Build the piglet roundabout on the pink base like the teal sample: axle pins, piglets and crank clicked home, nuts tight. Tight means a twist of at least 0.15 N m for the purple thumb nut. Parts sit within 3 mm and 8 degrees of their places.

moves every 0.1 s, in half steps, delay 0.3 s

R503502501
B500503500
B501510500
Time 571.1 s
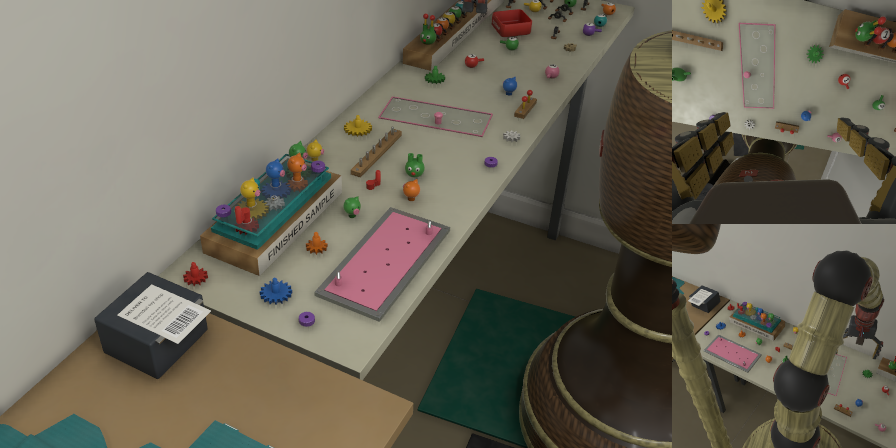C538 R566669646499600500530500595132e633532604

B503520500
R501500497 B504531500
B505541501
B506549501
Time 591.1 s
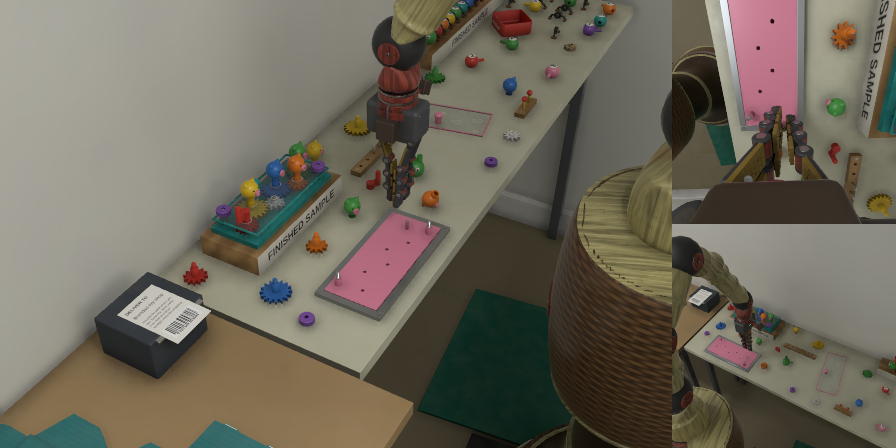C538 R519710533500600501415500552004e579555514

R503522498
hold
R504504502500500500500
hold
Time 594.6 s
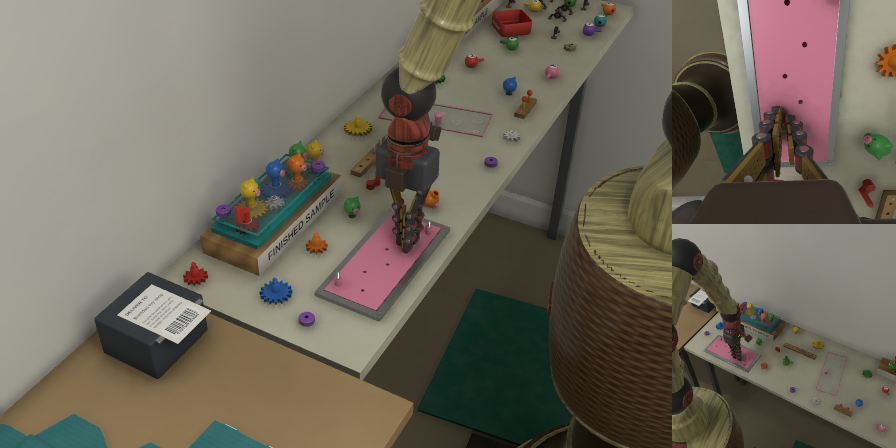C538 R522723525501600500415500552005e571561514

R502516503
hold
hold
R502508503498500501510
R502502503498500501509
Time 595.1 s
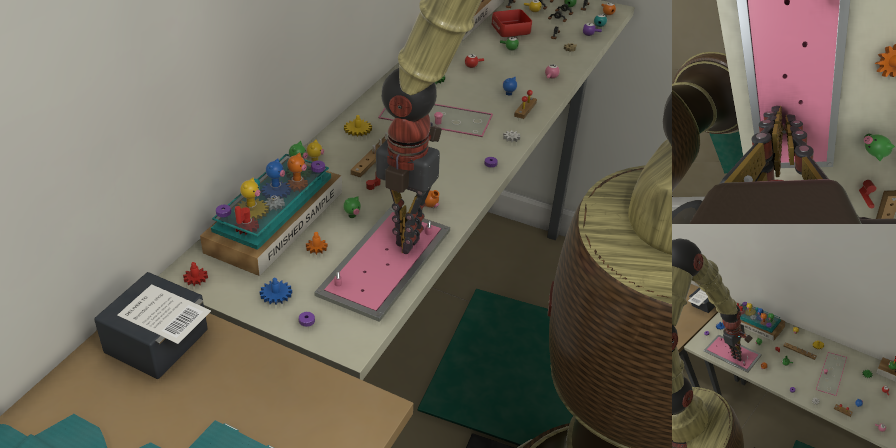C538 R522723525500600500415500552004e571561514

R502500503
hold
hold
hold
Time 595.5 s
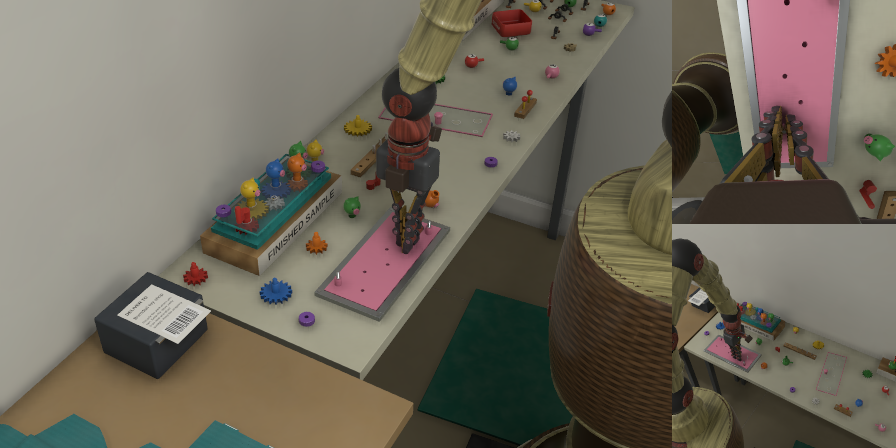C538 R522723525500600500415500552004e572561514

hold
hold
hold
hold
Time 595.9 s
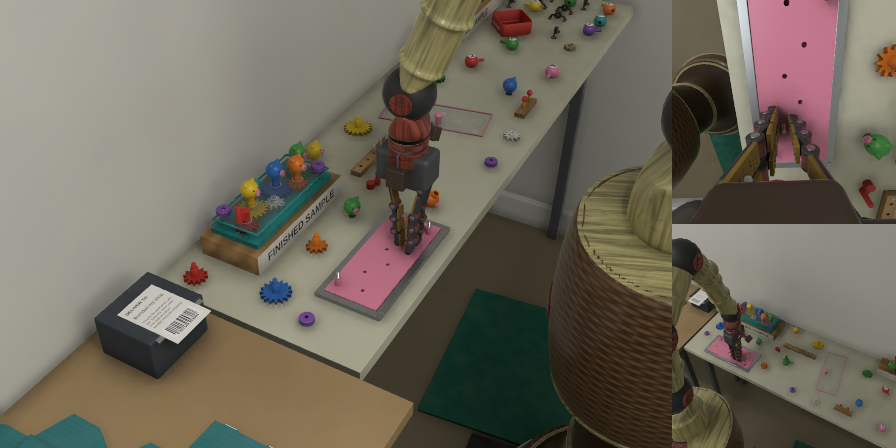C538 R522723525500600500415500552014e572561514

R502480503
R502460506
R499450524
R498460544
R490470579
R485482604
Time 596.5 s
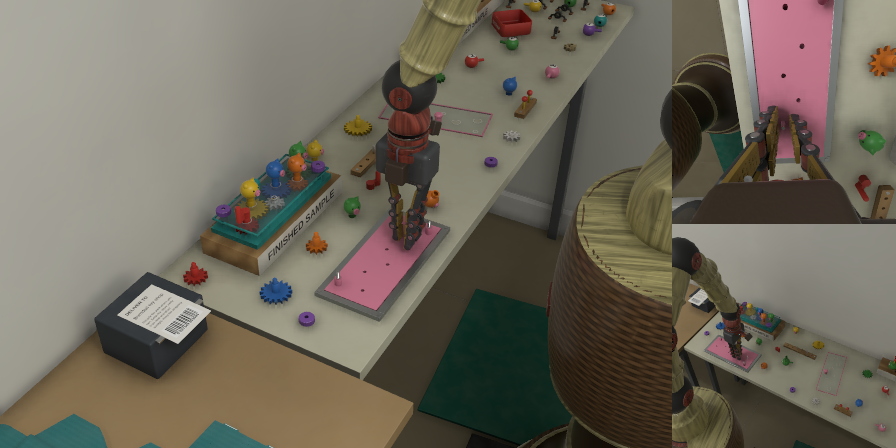C538 R521717526500600500415500552015e577557513

R482492618
R481496620
R483502619
R483504619
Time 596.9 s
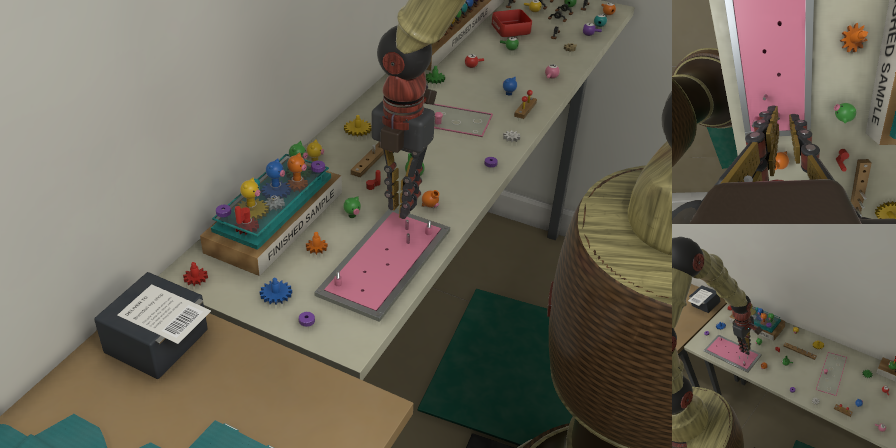C538 R519711542500600500415500552015e578557521

R483510619
R483512619
R482516618
R485518611
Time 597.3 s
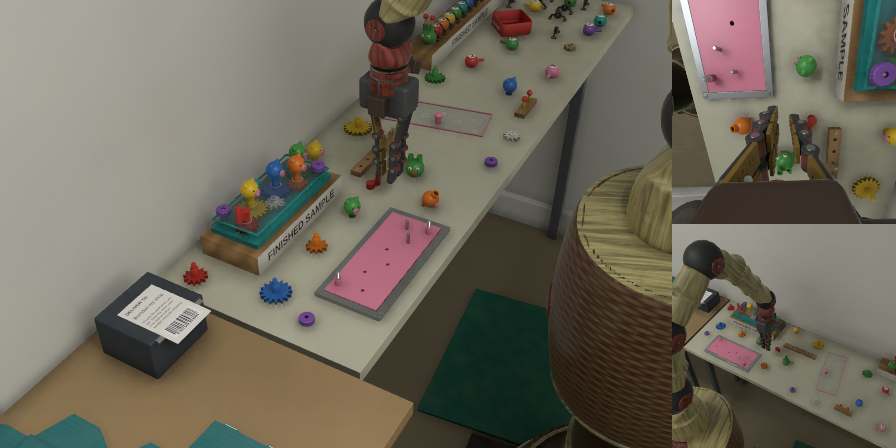C538 R515711566500600499415500552015e574563534

R488522590
R492524563
R497518531
hold
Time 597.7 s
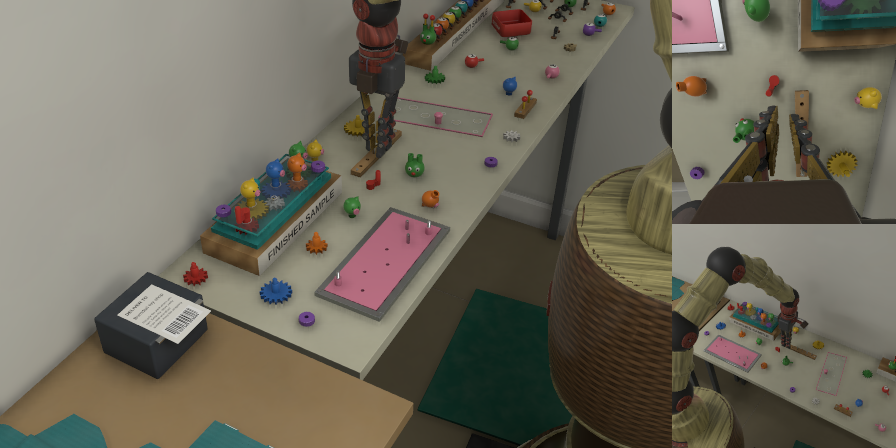C538 R511714589500600499415501552015e571572546

hold
hold
R502502503
hold
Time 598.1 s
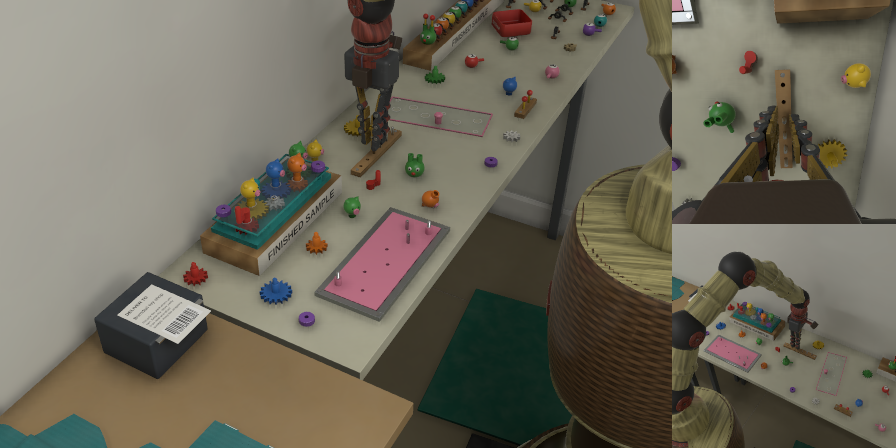C538 R510716595500600500415500552015e570574549

R502504503
R501504502
hold
hold
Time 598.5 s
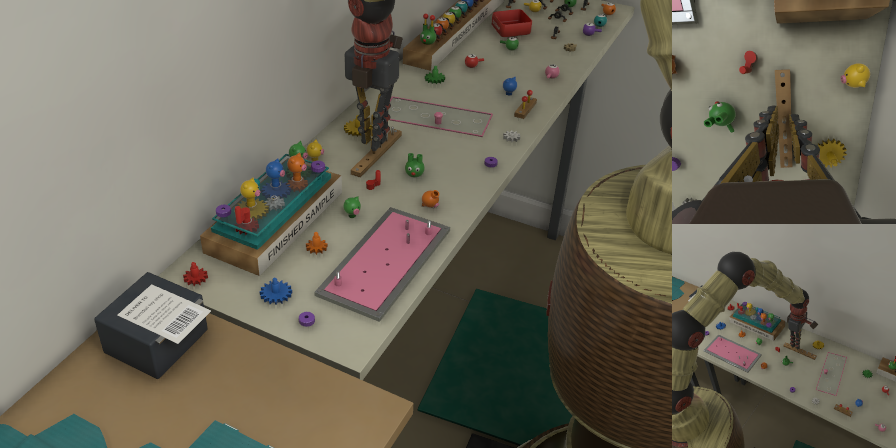C538 R510716595500600500415500552015e570574549

hold
R501514502
R503524501
R503530501
R501526502
